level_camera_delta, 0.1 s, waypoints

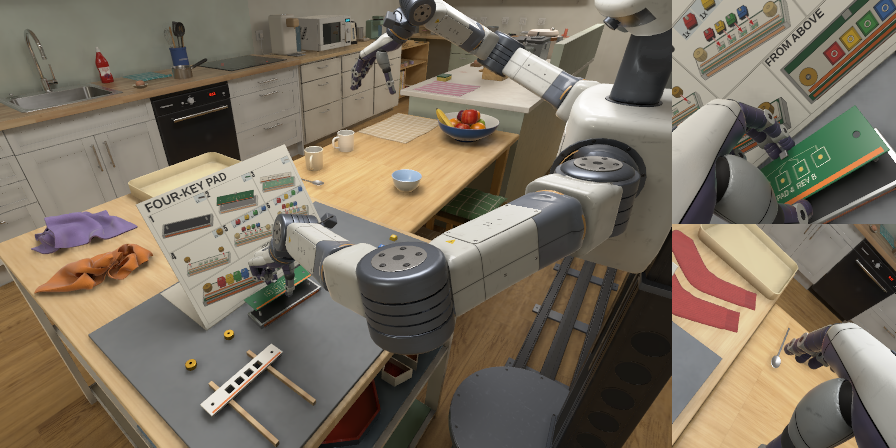R 93 232 1066, 0 100 0, -83 0 56, 96, tips 15 -12 123, 21 106 124, 4 106 125, -13 107 122, -28 104 102. L -145 573 663, 0 100 0, 70 0 -71, 47, tips 16 -15 124, 24 -77 126, 6 -78 125, -10 -41 62, -22 -40 57. Base. Camera 633, -1 53 85, 100 3 0

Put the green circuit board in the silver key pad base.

R500500500 L509516490500500500485t499498500i500501500m500501500r500501500l500500500 B500500500
